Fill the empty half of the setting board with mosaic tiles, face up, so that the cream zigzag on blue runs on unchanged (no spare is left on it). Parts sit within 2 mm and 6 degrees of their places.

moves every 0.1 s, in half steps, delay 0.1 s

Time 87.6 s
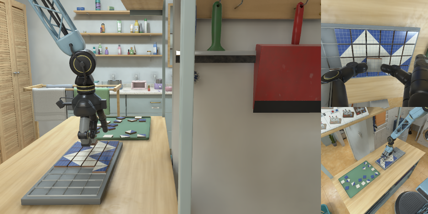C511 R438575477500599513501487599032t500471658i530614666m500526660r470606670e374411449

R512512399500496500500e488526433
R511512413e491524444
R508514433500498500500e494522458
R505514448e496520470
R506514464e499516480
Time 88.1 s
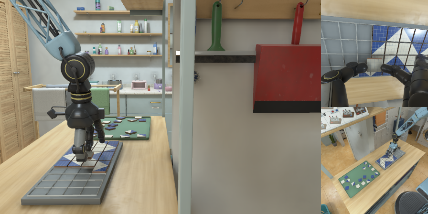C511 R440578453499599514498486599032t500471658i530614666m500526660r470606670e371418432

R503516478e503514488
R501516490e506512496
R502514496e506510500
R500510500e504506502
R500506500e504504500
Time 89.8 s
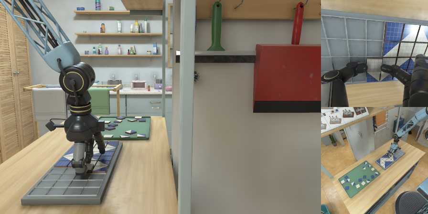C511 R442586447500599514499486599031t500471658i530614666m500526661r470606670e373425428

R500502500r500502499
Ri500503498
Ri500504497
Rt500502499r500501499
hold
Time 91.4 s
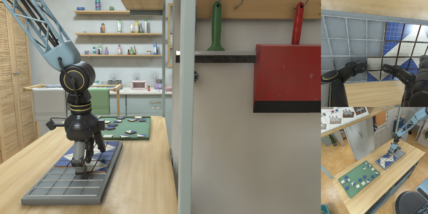C511 R442584447500599513499487599038t500468658i530622659m500530660r470615665e372422429

R501468520498502500500
R504470542498506500500
R508474570500508500500
R507480588500510500500i500501500
R508484600498510500500
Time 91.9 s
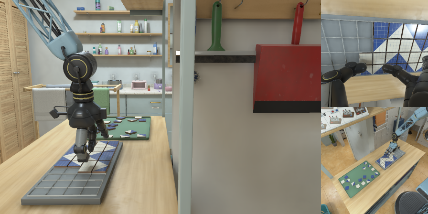C511 R443577458500599512503488599038t500468658i530624657m500530660r470624657e373416439

R508486610498512500500
R509490614498514500500
R508492612498514500500e517488591
R508494612500514500500e517492591
R511494614500514500500e515496589
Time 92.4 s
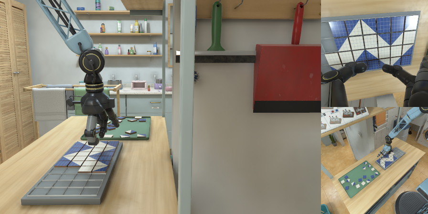C511 R445574486502599510515490598038t500468658i530625657m500530660r470624657e378412462

R510494612498514500500
R509496614498514500500
R509498614498514500500
R510498612498514500500
R510498612498516500500
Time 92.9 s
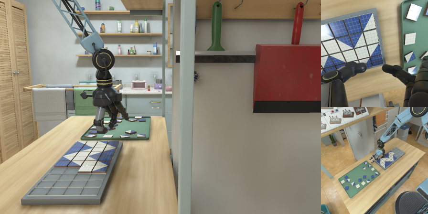C511 R448573516502600508528491596038t500468658i530625657m500530660r470624657e380412485

R510500612500516500500
R509502614500514500500
R508500612498516500500
R509500614498516500500
R509502614498514500500
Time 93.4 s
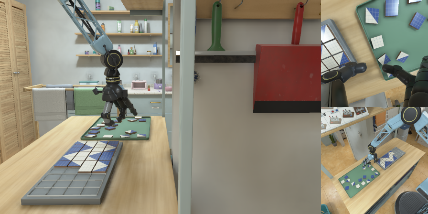C511 R450573542503600507541492591038t500468658i530625657m500530660r470624657e381416503

R510504612500514500500
R510502612500516498500
R508504612498516498500
R509504614498514500500
R509506614500514500500
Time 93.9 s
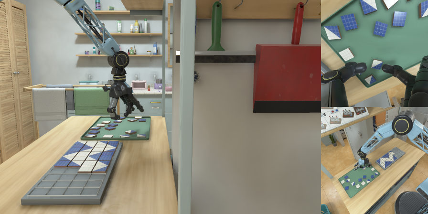C511 R453574572503600505554494584038t500468658i530625657m500530660r470625657e380424525

R510506612500514500500
R508508612500514500500
R508510612500512500500
R508512612500512498500
R508512608500512498500
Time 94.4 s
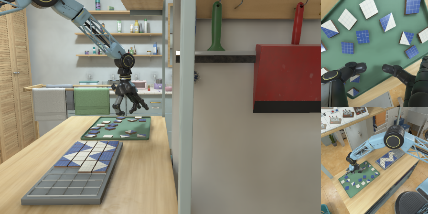C511 R456576605502600503565496576038t500468658i530625657m500530660r470625657e377443547

R508514600500510500500
R507516586500508500500
R506516568500506498500
R503516554
R504516536
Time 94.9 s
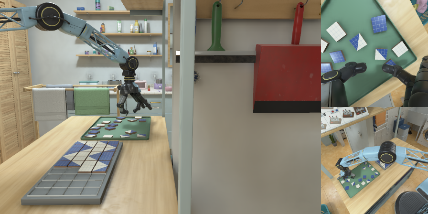C511 R458580627503600502571497570038t500468658i530625657m500530660r470625657e375464559

R503518522502500500500
R503516510
R500514502
R500510500
R500506498
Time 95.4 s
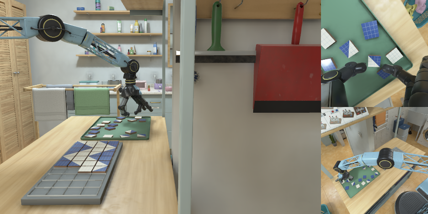C511 R458584632503600503571496570038t500468658i530625657m500530660r470625657e375471561

R500504500
hold
hold
R500500498
hold
hold
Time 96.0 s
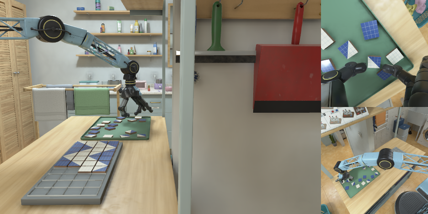C511 R458585632503600503571496570038t500468658i530625657m500530660r470625657e375471560

R502512500500502500500
R504526498
R502530498
R502518500
R500508500
